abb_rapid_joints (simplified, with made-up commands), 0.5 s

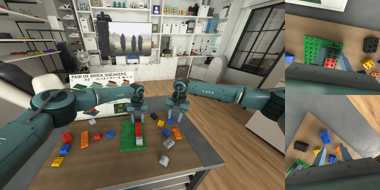R joints 95 49 -98 93 -87 86 79, 496 -260 70, -1 0 -100, -59 -81 1, 44. L joints 94 -5 -108 53 -75 78 53, 539 -50 39, 0 0 -100, -5 -100 0, 44. Torso joints 310. Base. Camera 118 -14 463, 85 -13 -50, -15 -99 0
T_ROB_R: MoveAbsJ [94.6,49.2,-97.8,92.8,-86.9,86.0,79.4], v10, fine, tool0;
T_ROB_R: g_MoveTo 43.8;
T_ROB_L: MoveAbsJ [94.5,-5.0,-107.9,52.8,-75.0,78.3,52.6], v10, fine, tool0;
T_ROB_L: g_MoveTo 44.5;
Set_torso [310.1];
Set_base [0.0,0.0,0.0];

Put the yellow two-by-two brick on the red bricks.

T_ROB_R: MoveAbsJ [94.1,46.6,-97.6,92.0,-87.1,85.6,81.1], v40, fine, tool0;
T_ROB_L: MoveAbsJ [98.3,-0.4,-106.6,58.7,-73.8,80.2,46.3], v80, fine, tool0;
Set_base [-0.2,0.2,0.0];
